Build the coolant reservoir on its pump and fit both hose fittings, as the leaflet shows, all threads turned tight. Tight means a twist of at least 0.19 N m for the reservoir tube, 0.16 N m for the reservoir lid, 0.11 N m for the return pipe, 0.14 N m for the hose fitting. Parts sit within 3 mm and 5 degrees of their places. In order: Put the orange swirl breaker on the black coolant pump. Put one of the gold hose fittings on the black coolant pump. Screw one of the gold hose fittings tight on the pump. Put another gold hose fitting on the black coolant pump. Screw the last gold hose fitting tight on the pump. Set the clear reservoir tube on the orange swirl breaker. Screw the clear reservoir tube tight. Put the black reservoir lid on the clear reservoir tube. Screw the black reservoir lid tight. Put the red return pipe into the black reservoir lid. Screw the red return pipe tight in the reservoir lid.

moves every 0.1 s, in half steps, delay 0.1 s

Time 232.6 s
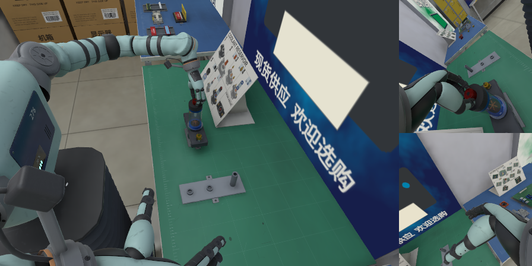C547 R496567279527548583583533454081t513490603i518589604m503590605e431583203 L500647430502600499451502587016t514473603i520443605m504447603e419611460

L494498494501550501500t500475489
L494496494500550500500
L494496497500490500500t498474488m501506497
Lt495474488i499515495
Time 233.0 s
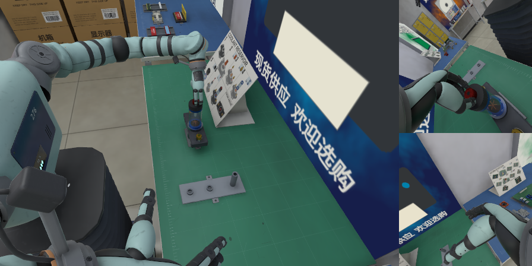C547 R497567279527548583582533454081t513490603i518589604m503590605e431583203 L501647429501600499485501599015t517473603i519442605m504449603e427610455

hold
hold
L496496496
Lt496475489
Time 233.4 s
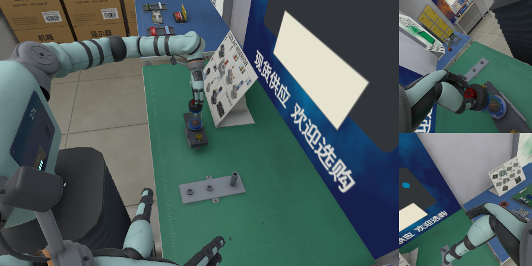C547 R496567279527548583583533454081t513490603i518589604m503590605e431583203 L501647429501600499471501596016t515473603i520442605m504448603e424611457

L496496499500500500500
hold
hold
hold
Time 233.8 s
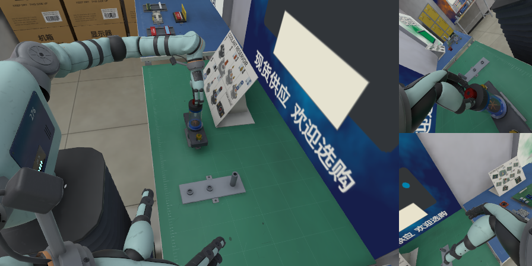C547 R496567279527548583583533454081t513490603i518589604m503590605e431583203 L501647430501600499470501595016t514473603i520442605m504447603e423611457

L497496500500500500500
Lt495476489
hold
hold
L497498500500500500500
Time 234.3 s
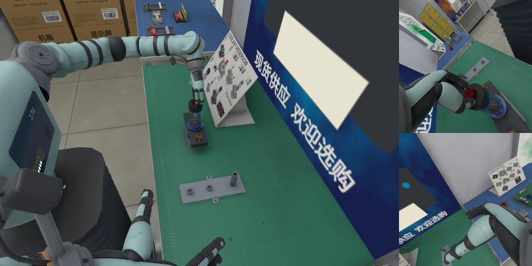C547 R496567279527548583583533454081t513490603i518589604m503590605e431583203 L501647430501600499469501595016t514472603i520442605m505447604e423611457

Lt494476489
hold
hold
hold
L497496497500500500500t496488496i499508498m501504499
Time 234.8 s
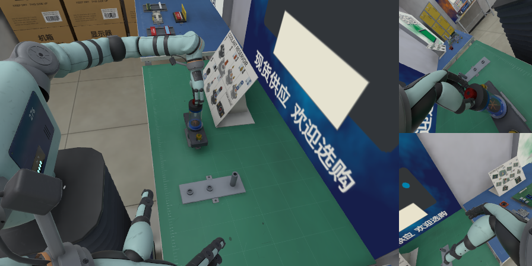C547 R496567279527548583583533454081t513490603i518589604m503590605e431583203 L501647430502600499468501595016t513472603i520442605m505447603e423611457

L496494496500498500500t504501501i500499500m499500500
L494494497500494500500t508505502m499498500
L493494498500492500500t508506501i500497500m499497500
L493494498500490500500t507504500i500497500m500496500
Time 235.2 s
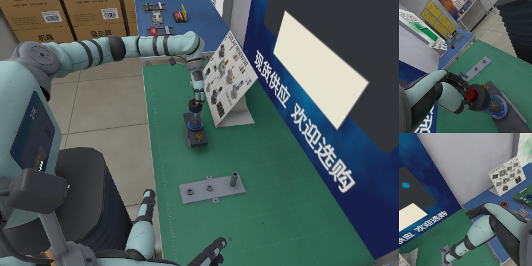C547 R497567279527548583583533454081t513490603i518589604m503590605e431583203 L501647429501600499465501594016t508473603i520441605m504447603e423611458

L496492499501488499500t504503500i500497500m500496500
L496480499501490496500t503510500i500493500m501490501
L493468504503490492500t502508501i500497500m501494501
L484466518507488482500t500511501i500493501m501491502
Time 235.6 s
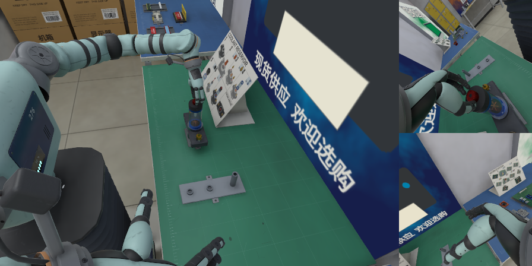C547 R496567279527548583583533454081t513490603i518589604m503590605e431583203 L500644429504600500458501591030t514480603i520436605m505440604e420610459

L474470534510488473500t499510501i500492501m500491501
L465472542510486470500i500494500
L461476549510484470500i500498500m500496500
L457476562509482477500
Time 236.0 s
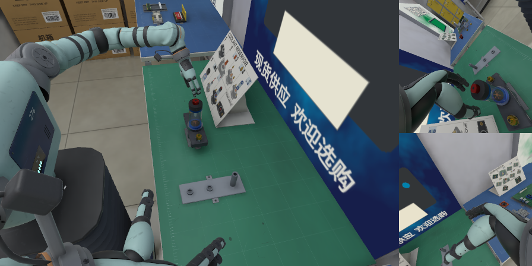C547 R496567279527548583583533454081t513490603i518589604m503590605e431583203 L495638437523597509449504586049t513491605i520429606m505430605e407607465

L452476571506480489500
L449476580504478496500
L448478581503476500500
L452480574504478499500
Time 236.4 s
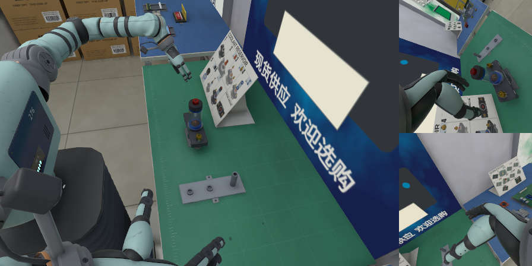C547 R496567279527548583583533454081t513490603i518589604m503590605e431583203 L485633454529594518436505577050t513492605i520429606m505430605e389600468

L457482567504480496500
L460486559503482494500
L465488550504486493500e459494495
L473490541504488493500e468506495
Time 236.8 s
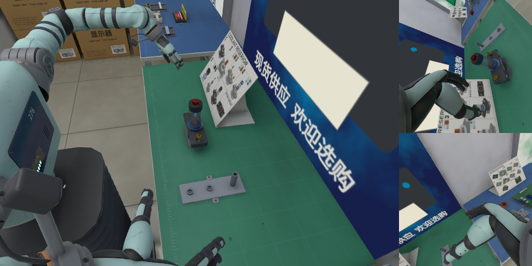C547 R496567279527548583583533454081t513490603i518589604m503590605e431583203 L475630469529592524426506567050t513492605i520429606m505430605e376593468

L480492531504490493500
L488494517
hold
hold
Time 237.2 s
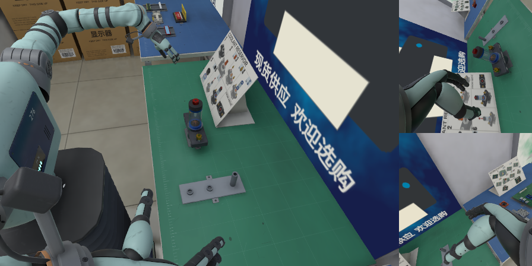C547 R496567279527548583583533454081t513490603i518589604m503590605e431583203 L472629475532591528423508563050t513492605i520429606m505430605e371595467

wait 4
L497496497
hold
hold
hold
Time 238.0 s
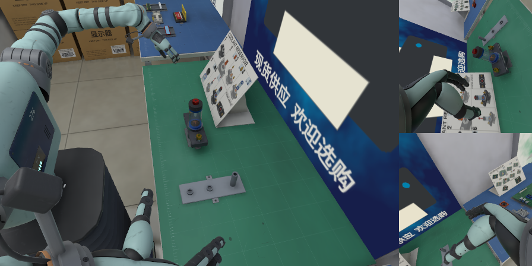C547 R496567279527548583583533454081t513490603i518589604m503590605e431583203 L472629474531591528423507563050t513492605i520429606m505430605e370594467

hold
hold
hold
hold
